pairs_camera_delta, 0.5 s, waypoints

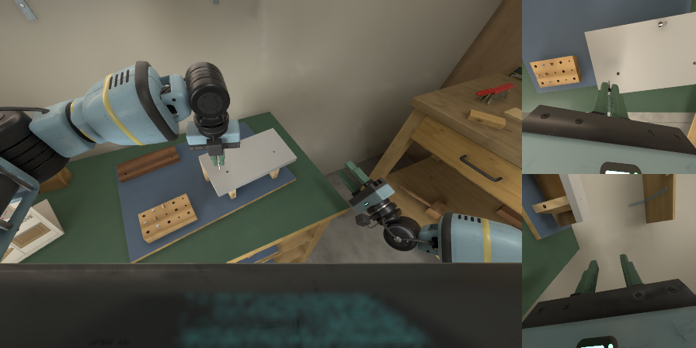R 249 -12 570, -51 -77 39, 9 -50 -86, 40. L -113 -36 519, -9 53 84, 98 -9 16, 6. Base. Head 0 50. Camera 583, 0 -64 -77

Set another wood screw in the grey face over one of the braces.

R: position x=+0 y=+0 z=+0 | L: position x=+18 y=+8 z=+29 rotation rx=+0.4 ry=+4.1 rz=+7.4 grip=-2 | base forward=+0 left=+0 turn_left=+0.0
